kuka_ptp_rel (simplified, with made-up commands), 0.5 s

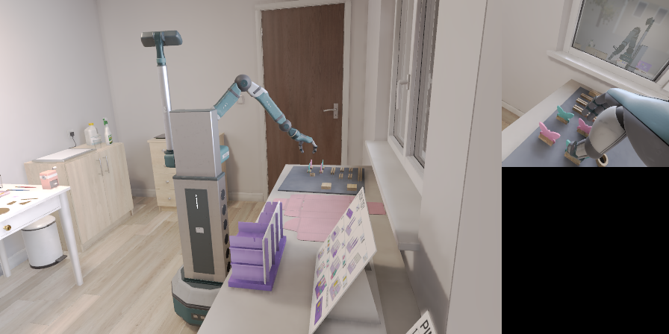R joints 65 36 108 -9 31, 354 -548 144, 37 -6 -93, 2 -100 7, 54, tips 15 13 124, 21 84 126, 4 81 125. Torso joints 649. Base. Camera -1787 -802 669, 92 27 -28, 27 -96 -5

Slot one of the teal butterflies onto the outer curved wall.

PTP_REL {A1 1.45, A2 6.01, A3 -1.90, A4 -3.61, A5 -2.03}
GRIP(19.5)
SET_thumb({thumb_x -0.1, thumb_y 10.6, thumb_z -0.1})
SET_index({index_x 0.2, index_y -15.1, index_z 0.0})
SET_middle({middle_x 0.0, middle_y -12.7, middle_z 0.1})
